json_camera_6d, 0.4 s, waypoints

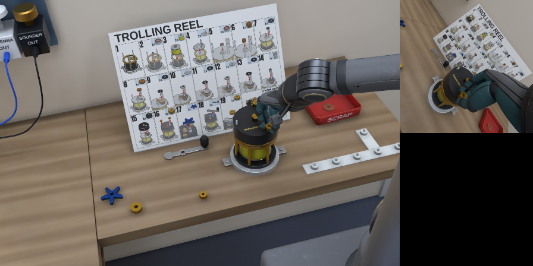R 153 -15 990, 7 71 70, -50 -58 65, 10, tips 13 27 104, 21 50 105, 4 49 105. Base. Camera 1658, -6 -71 -70
{"arm": {"position": [0.153, -0.015, 0.990], "rotation": [-0.865, 0.391, -0.316, -0.498, -0.580, 0.645], "gripper": 0.010, "thumb": [0.013, 0.027, 0.104], "index": [0.021, 0.050, 0.105], "middle": [0.004, 0.049, 0.105]}, "base": [0.000, 0.000, 0.000]}

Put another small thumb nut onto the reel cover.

{"arm": {"position": [0.153, -0.016, 0.991], "rotation": [-0.879, -0.297, 0.374, 0.473, -0.641, 0.604], "gripper": 0.000, "thumb": [0.014, 0.040, 0.100], "index": [0.019, 0.042, 0.102], "middle": [0.004, 0.044, 0.102]}, "base": [0.000, 0.000, 0.000]}
